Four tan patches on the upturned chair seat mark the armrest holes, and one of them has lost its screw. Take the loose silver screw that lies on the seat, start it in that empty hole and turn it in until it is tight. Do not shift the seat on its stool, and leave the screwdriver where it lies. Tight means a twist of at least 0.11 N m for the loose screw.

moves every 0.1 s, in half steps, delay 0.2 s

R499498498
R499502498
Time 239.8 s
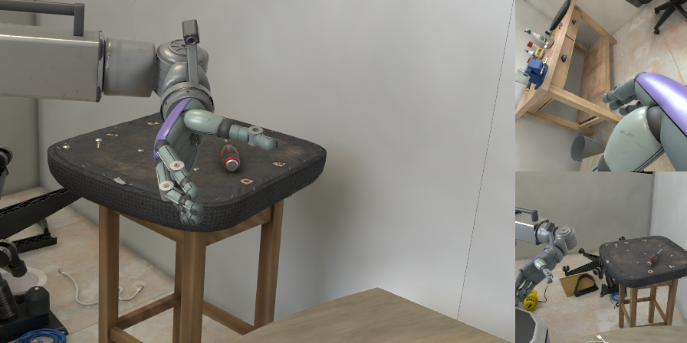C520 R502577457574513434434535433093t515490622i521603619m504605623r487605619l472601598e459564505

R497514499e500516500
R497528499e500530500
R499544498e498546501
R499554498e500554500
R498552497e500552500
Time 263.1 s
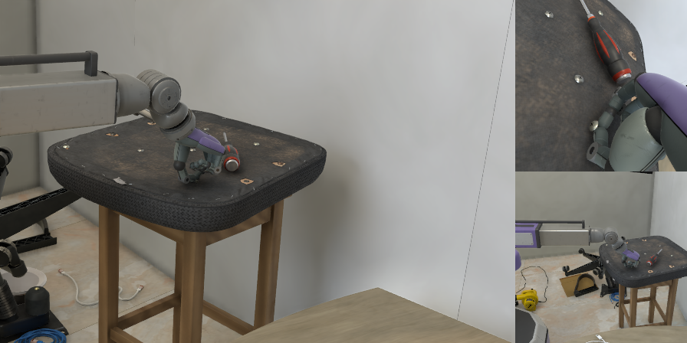C520 R485646617500600500573500569000t518539604i520553602m507532573r492529566l483531559e448594579

hold
Rt501504498
Rt500501499i500499499r500500499
Rt500499500i500500499r501500500l501500500
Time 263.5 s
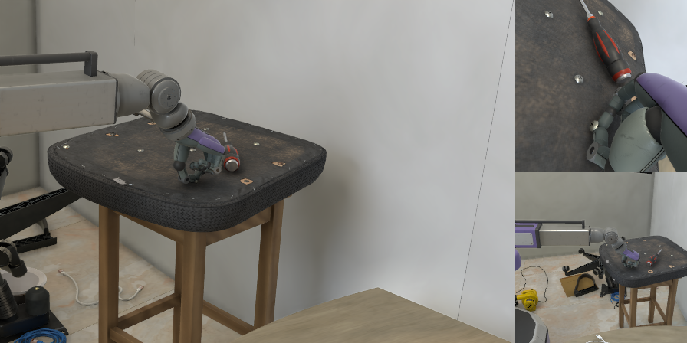C520 R485646617500600500573500569000t518539604i520553602m507532573r492529566l483531559e448594579

Ri500501500l501500500
Rt500499500l500500501
Rt500498501i500502501l500500501
Rt500496500i500504501
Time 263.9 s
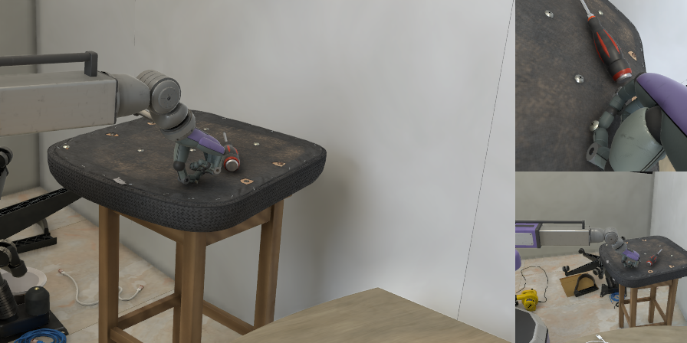C520 R485646617500600500573500569000t518539604i520553602m507532573r493529567l483531559e448595579

Rt500493501i499510502m500501504r499500503l500500502
Rt500491500i498511502m500502508r499501507
Rt500494500i498507502m500503509l500500506
Rt500498500m500503508r499502507l499501507
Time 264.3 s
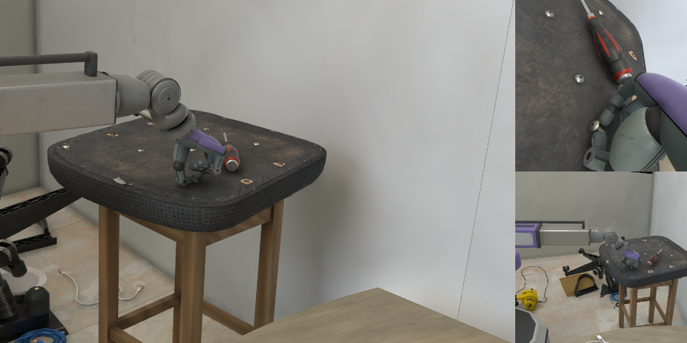C520 R485646617500600500573500569003t518530604i519564604m507534579r492530571l483531561e448595579

Rm500501503r499501505l499501507
Rm500501503l500501506
Rm500501502l500501504
Rm500501503
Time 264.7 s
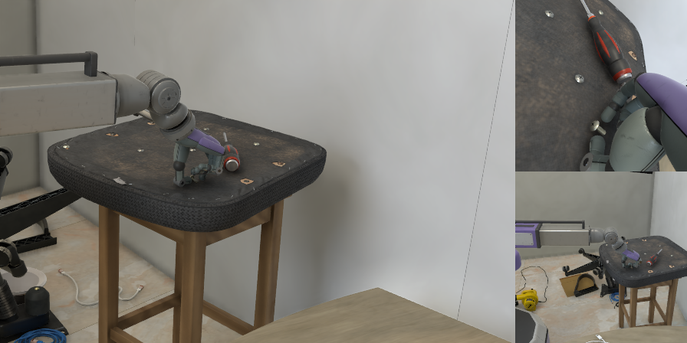C520 R485646617500600500573500569006t518530604i518565605m507536584r491531577l482532569e448595579

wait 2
R500494500498498497500
R500490500492498491500
R497490499483498482500
R496492501476498475500
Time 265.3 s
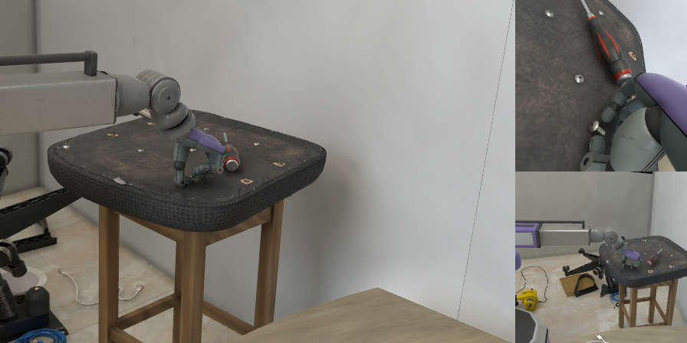C520 R485646617503600497572500569006t518530604i518565605m507536587r491531578l482532570e447594580

R496494501473496470500
R497494499471496471500
R497496499471496471500
R497496499470498469500
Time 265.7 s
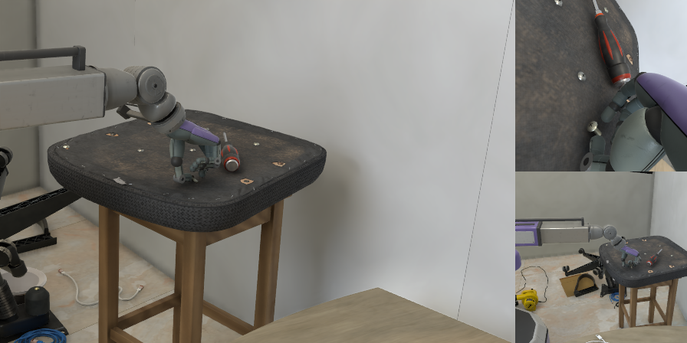C520 R485644617520596481571499571006t518530604i518565605m507536587r491531578l482532570e440594586

R497498499470498469500
R496498501471496471500
R497500499474496472500
R496502501475496473500
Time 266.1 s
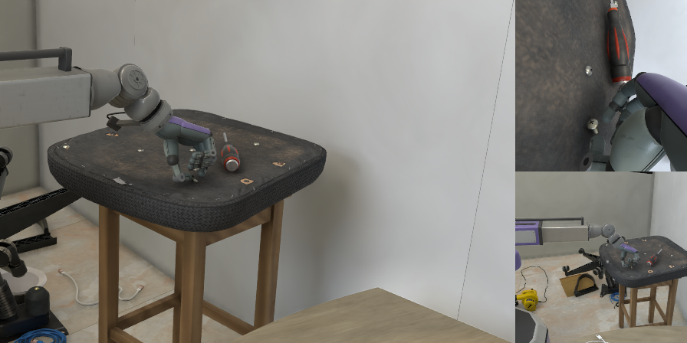C520 R485644616539584463569500572006t518530604i518565605m507536587r491531578l482532570e432598593

R497502499481498479500
R497502499486498486500
hold
R499500498496500498500
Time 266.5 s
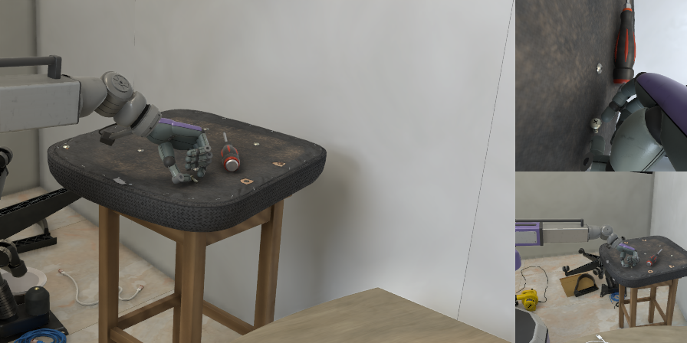C520 R485644616551572453567500574006t518530604i518565605m507536587r491531578l482532570e427602597

hold
hold
R500500500
R500502500
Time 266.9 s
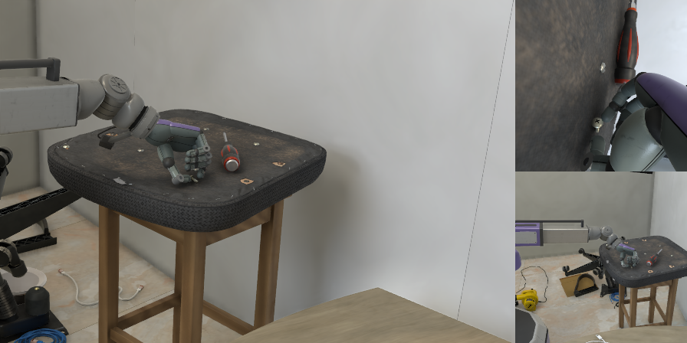C520 R485644616552571452567500574006t518530604i518565605m507536587r491531578l482532570e427603598

R500504500
R500504500
hold
hold
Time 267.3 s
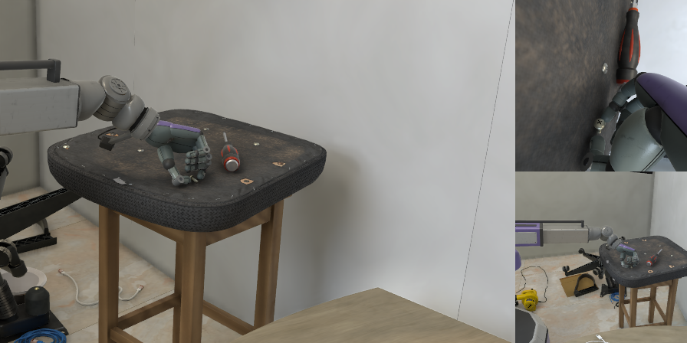C520 R486645616552571452568500574006t518530604i518565605m507536587r491531578l482532570e427604598

Rt500502500i500498500
Rt500505500i501495500
Ri501495499
Rt500504500i501495499
Ri501495499
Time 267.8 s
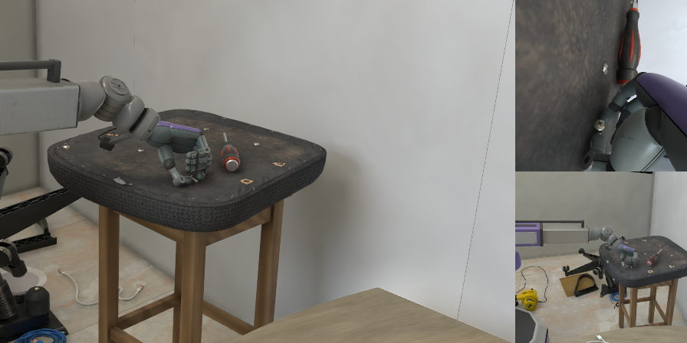C520 R486645616552571452568500574000t518534604i519561605m507536587r491531578l482532570e427604598

Rt500502500i501495499
Rt500502500i501495499
Rt500503500i501495499
Rt500503500i500496499
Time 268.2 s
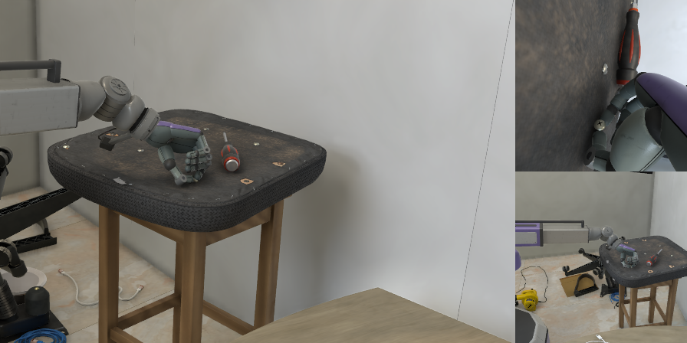C520 R486645616552571452568500574000t518536604i519557604m507536587r491531578l482532570e427604598

Rt500503500i499500500
Rt500500499i500498499m500500499
Rt501502497i501496497m500498496r500499496l501499497
Rl502499496
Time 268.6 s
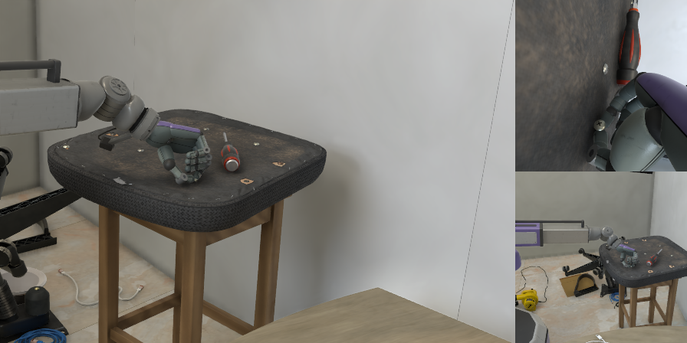C520 R485645616552571452567500574000t517538604i519556603m507536587r491531578l482532570e427604598

Rt501504498i501496498m500498496r500499496
Rt500502500i500497499m500498496r500499496l502500496
Rt500501500i500498499m500498496r500499496l501500497
Rt500502499m500499496r500499496
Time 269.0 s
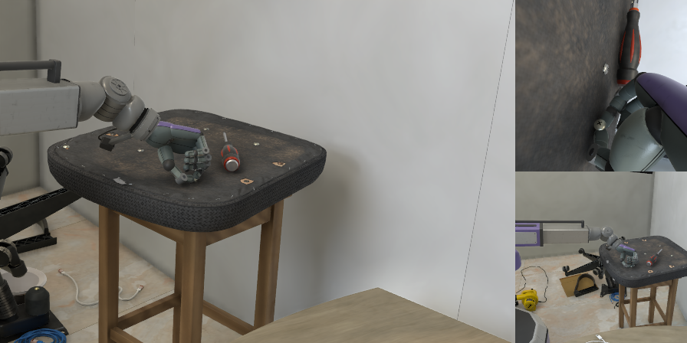C520 R486645616552571452568500574000t517538603i520554603m507534582r491530574l483531565e427604598

Ri501497499r500500496l500500499
Rm500500497l500500499
Rt500501499i500498499m500500499
Ri500497498r500500498l501500501
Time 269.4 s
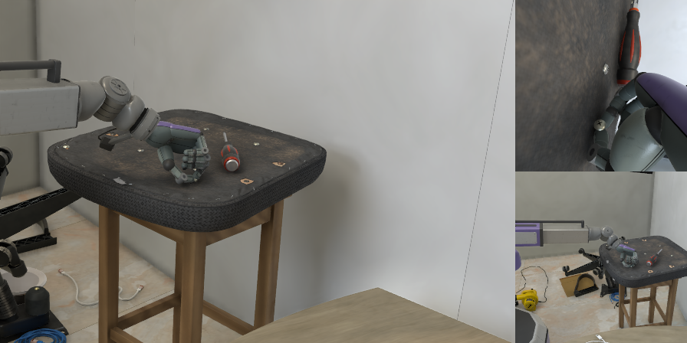C520 R486645616552571452568500574000t517538604i520554603m507533578r491529571l483531562e427604598

Rt501503499r500500498l501500501
Rt501502499
Rt501503499i501497498m500500499
Ri501496498r500500497l501500500
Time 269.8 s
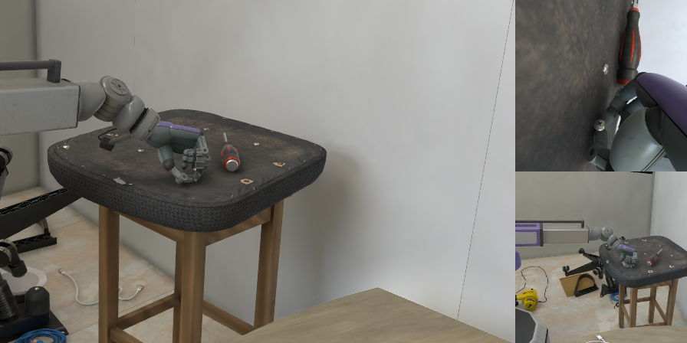C520 R486645616552571452568500574000t517539604i520554603m507533577r492529570l483531562e427604598

Rt501504498m500500498l501500499
R499498498m500500497r500500496
R499492498l500500499
R499486498m500500498r500500496
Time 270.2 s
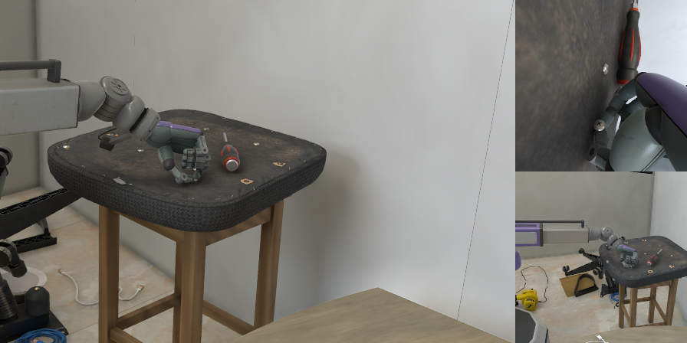C520 R486645616552571452568500574000t517539604i520554603m507533575r492529569l483531560e427604598

R499480498t500502499i500498499r500500497
R499478498m500500502r499500500l501500502
R502476499i500498499m500500503r500500501l501500503
R502480499m500500504r500500502l501500504
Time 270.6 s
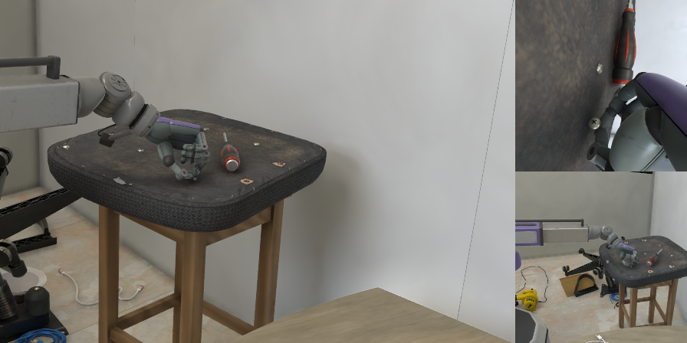C520 R485642616552571452568500574000t518539603i520552602m507533574r492529567l483531559e427601598

Rt500502499
Rm500501502
Rt500503499
Ri500498499m500500499l500501501
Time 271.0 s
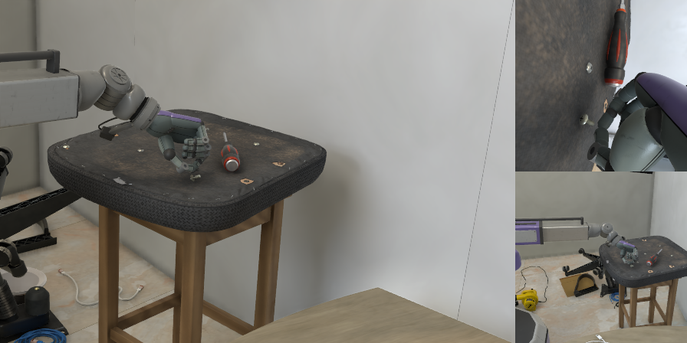C520 R486640616552571452567500574000t517540603i520552602m507533577r492529570l483531562e427599598

Rm500500498r500500497l501500500
Rt501503498i501497498m500499497l501500499
Rt500502499i500499499r500500497l501500498
Ri500499499m499500500l500500501
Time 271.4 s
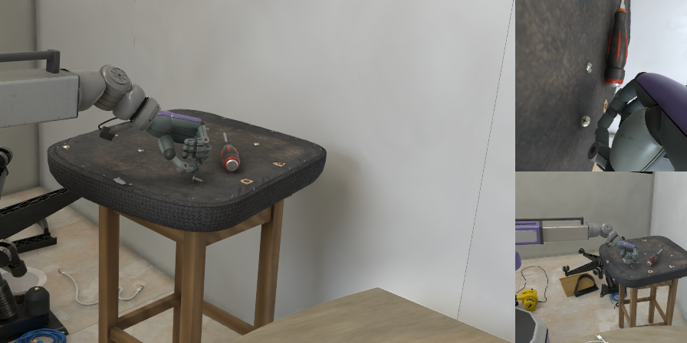C520 R486640616552571452567500574000t517540603i520551602m507533576r492529569l483531561e427599598

R500498500502496499500t501501500i499500500m500501502r499500500
R501498502502492499500t500496501i499506502m500500504r499500503l500501505
R501500502501484502500t500491501i498512503m500500507r499501507l500501505
R501506502502476503500t500490501i498514503m500501507r500502507
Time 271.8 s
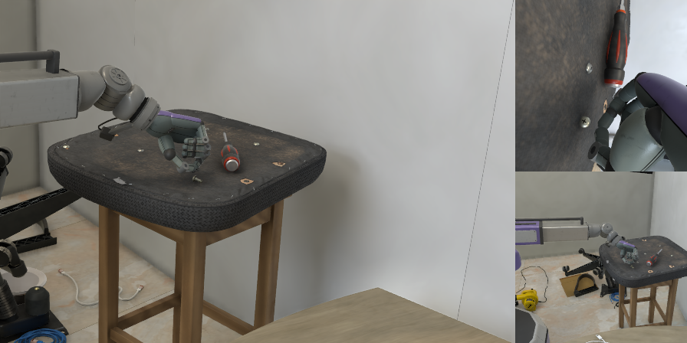C520 R486640617553571454566500575000t518540604i520553602m507533577r492529570l482531562e427599597

R500510500502468503500t500491502r500502506
R501514497502466503500t500495500m500501503l500501505
R499512496502470503500i500501500m499501502
R499510496502474503500m499501502
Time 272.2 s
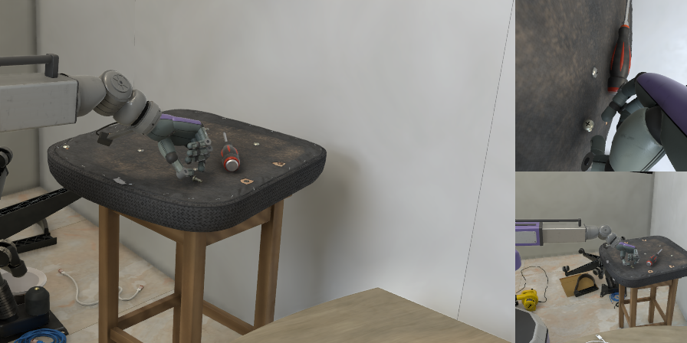C520 R486642617560572467548500588007t517529605i518567605m507534584r492531578l482532568e428600590

R498508497502480503500m500501502
R499506498502484503500m500502502
R501502497501490502500l500500501
hold
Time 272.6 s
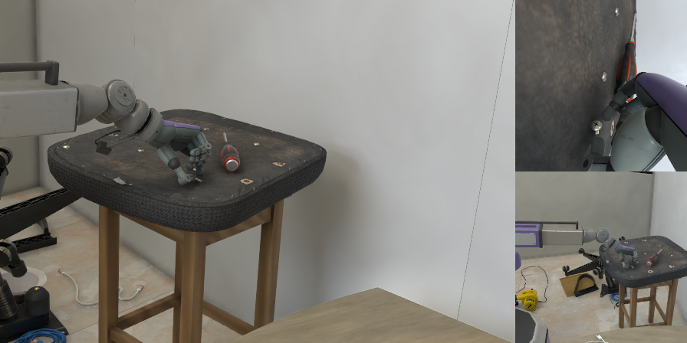C520 R486644617563574475537500593008t517528604i518567605m506535586r491532578l482532570e430602584

hold
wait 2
R498500501
R498502501
R498504501
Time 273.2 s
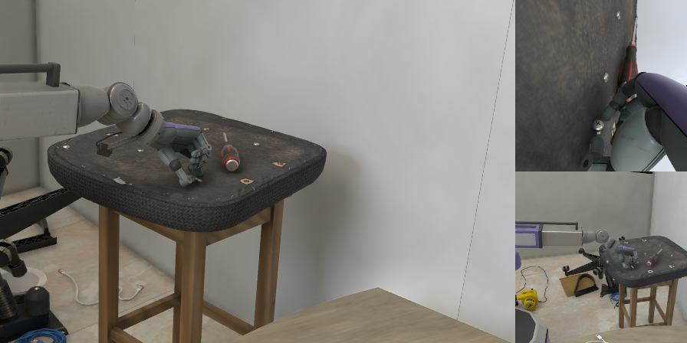C520 R486644617563574476535500594008t517528604i518567605m506537587r492532579l482532570e430602584

R500504500
hold
hold
R499500498t500502500i500498500
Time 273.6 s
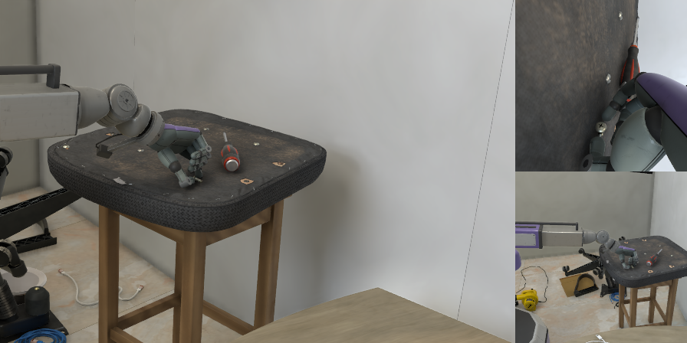C520 R486645618563574476535500594008t517528604i518567605m506537587r492532579l482532570e431602584

Rt500505500i500495500
hold
Ri501495499
Rt500502500i501495499
Ri501495499
Rt500502500i501495499
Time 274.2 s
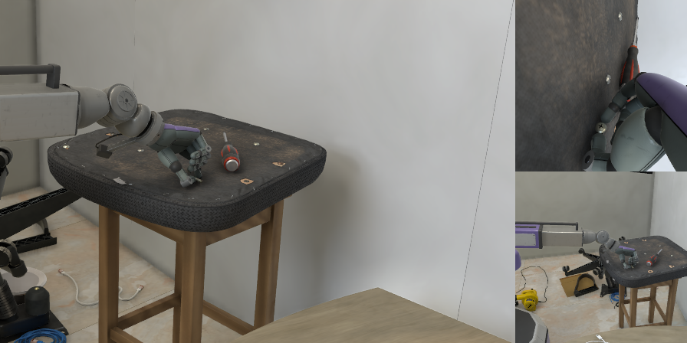C520 R486645618563574476535500594002t517533604i518563605m506537587r492532579l482532570e430603584

Rt500503500i501495499
Rt500502500i500499500
Rt500501498i500498498m500499498r500499498l500500499
Rt501501498i501497498m500498496r500499496l501499497
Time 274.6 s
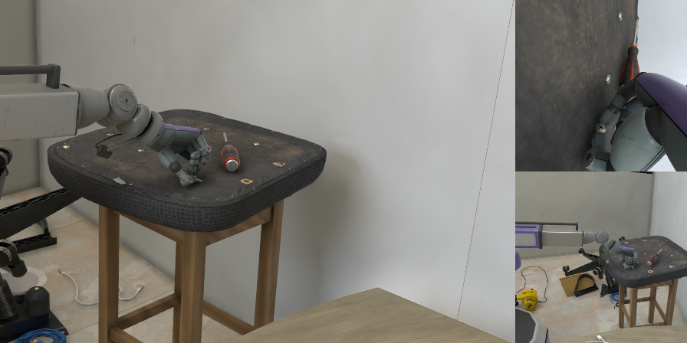C520 R486645618563574476535500594000t517535605i519559604m506537587r492532579l482532570e430602584

Rt501503498i501496498m500498496l501499496
Rm500498496r500499496l501499496
Rm500498496r500499496l501500497
Rm500498496r500499496l501500497
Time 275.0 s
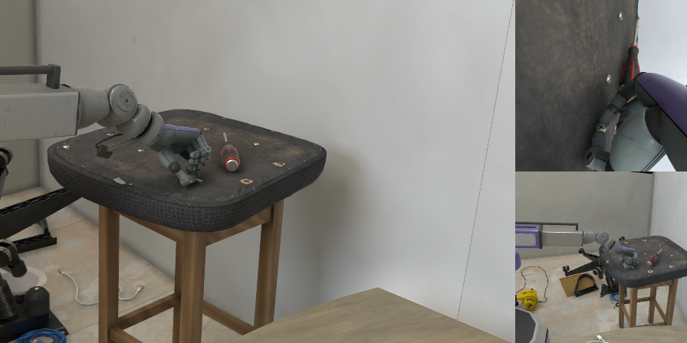C520 R486645618563574476535500594000t518535603i519559603m506535583r492531575l483531567e430603584

Rm500499496r500499496l501500497
Rr500499496
Rt500501499m500500497r500499496
hold
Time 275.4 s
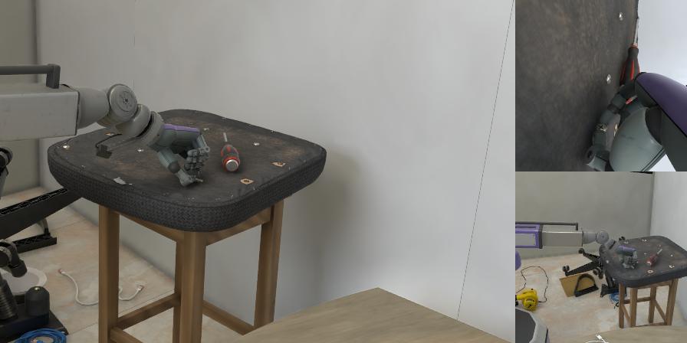C520 R486645618563574476535500594000t518536603i519559604m506533577r492529570l483531561e430603584

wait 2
R502498499
R502496499
R501492497
R499488498i500498499r500501498
R499486498m500500501r500501499l500500502
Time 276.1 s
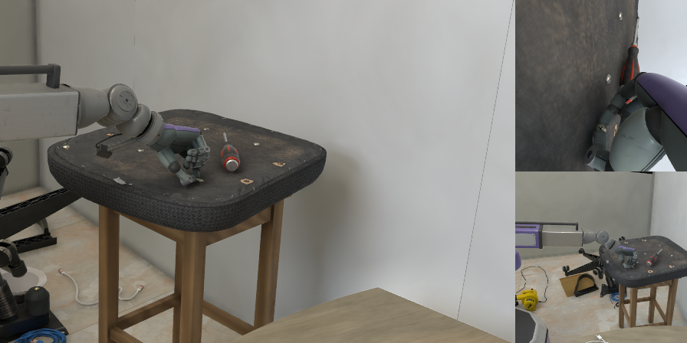C520 R486645618563574476535500594000t518536604i519558603m506533576r492529569l483531561e431602584

hold
Rm500501501
hold
hold
